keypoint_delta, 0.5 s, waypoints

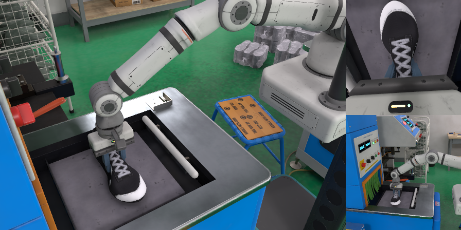R -162 672 649, 0 100 -1, -85 0 -52, 33. Camera 1509, 0 61 79, 100 0 0

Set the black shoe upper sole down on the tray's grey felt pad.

R500501499550500533449500471
